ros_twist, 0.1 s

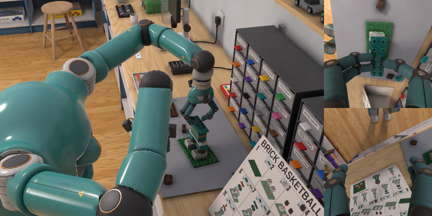R 366 -102 277, 0 1 -100, 9 100 1, 126, tips 0 -75 146, 12 74 147, -12 74 147. L 473 279 141, -1 -1 -100, 91 42 -1, 18, tips 0 18 128, 12 -18 129, -12 -17 129. Base. Camera 446 -827 955, -8 82 -57, 100 9 -1

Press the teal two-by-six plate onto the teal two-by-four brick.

right_twist: {linear: {x: 0.000, y: 0.000, z: 0.000}, angular: {x: 0.00, y: 0.00, z: 0.00}}
right_gripper: {position: 0.126}
right_thumb: {thumb_x: 0.000, thumb_y: 0.000, thumb_z: 0.000}
right_index: {index_x: 0.000, index_y: 0.000, index_z: 0.000}
right_middle: {middle_x: 0.000, middle_y: 0.000, middle_z: 0.000}
left_twist: {linear: {x: 0.000, y: 0.000, z: 0.000}, angular: {x: 0.00, y: 0.00, z: 0.00}}
left_gripper: {position: 0.016}
left_thumb: {thumb_x: 0.000, thumb_y: 0.000, thumb_z: 0.000}
left_index: {index_x: 0.000, index_y: -0.024, index_z: -0.005}
left_middle: {middle_x: 0.000, middle_y: -0.023, middle_z: -0.005}
cmd_vel: {linear: {x: 0.000, y: 0.000}, angular: {z: 0.00}}
